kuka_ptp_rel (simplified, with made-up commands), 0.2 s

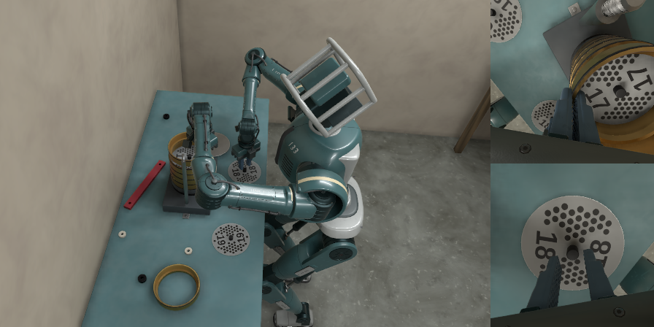R joints 92 52 -121 139 -112 70 -40, 270 -184 42, 0 0 -100, -76 -65 0, 28. L joints 99 9 -86 90 99 -96 131, 421 -31 235, 0 0 -100, 76 -65 0, 3. Torso joints 325. Base. Camera 265 1007 1353, 0 -67 -74, -100 -6 5

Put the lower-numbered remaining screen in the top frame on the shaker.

R: PTP_REL {A1 -1.86, A2 -0.53, A3 -0.79, A4 -0.98, A5 -2.31, A6 -0.86, A7 0.46}
R: GRIP(26.2)
L: PTP_REL {A1 -0.75, A2 0.54, A3 -0.51, A4 0.92, A5 -1.37, A6 1.16, A7 0.14}
L: GRIP(0.3)
